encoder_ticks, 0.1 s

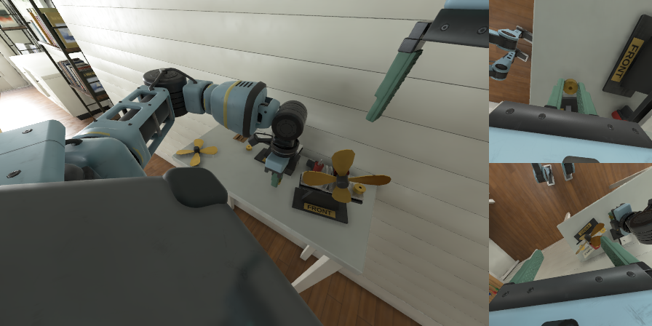R joints 156 1 -85 74 -57 104 -101, 428 56 1162, 0 0 -100, 0 100 0, 110. L joints 122 57 -96 117 89 -85 -11, 460 262 858, 0 -1 -100, 94 33 -1, 25. Torso joints 357. Base. Head 53 45. Camera 180 65 1260, 43 56 -71, 80 -60 0
3817,2059,1082,2887,1397,3229,893,110,3440,2693,956,3374,3063,1080,1924,25,357,0,0,2048,2649,2561

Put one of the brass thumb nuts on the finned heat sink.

3817,2060,1082,2888,1397,3229,894,110,3472,2663,985,3277,3108,1028,1715,14,357,0,0,2048,2649,2561
